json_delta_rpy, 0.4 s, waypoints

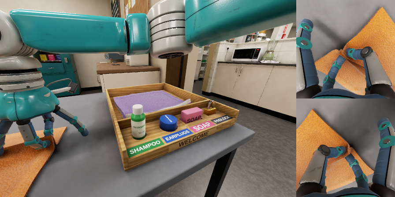R 437 54 27, -1 1 -100, -99 13 1, 2, tips 0 -9 121, 76 0 122, 0 6 119, -78 0 121. L 468 281 26, 0 0 -100, 99 -13 0, 2, tips 0 8 120, 77 0 121, 0 -8 119, -76 0 121. Base. Camera 157 -48 206, 80 -48 -37, -52 -86 0

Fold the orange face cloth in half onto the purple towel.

{"right": {"position": {"x": 0.0, "y": 0.4, "z": 1.8}, "grip": 0.00, "thumb": {"thumb_x": 0.0, "thumb_y": 25.7, "thumb_z": -22.1}, "index": {"index_x": 0.7, "index_y": 0.0, "index_z": 0.0}, "middle": {"middle_x": 0.0, "middle_y": -31.9, "middle_z": -32.1}, "ring": {"ring_x": 2.0, "ring_y": 0.0, "ring_z": 1.0}}, "left": {"position": {"x": 0.1, "y": -0.6, "z": 2.0}, "grip": 0.00, "thumb": {"thumb_x": 0.0, "thumb_y": -25.7, "thumb_z": -21.8}, "index": {"index_x": -0.6, "index_y": 0.0, "index_z": 0.2}, "middle": {"middle_x": 0.0, "middle_y": 33.1, "middle_z": -32.2}, "ring": {"ring_x": 0.4, "ring_y": 0.0, "ring_z": 0.1}}}
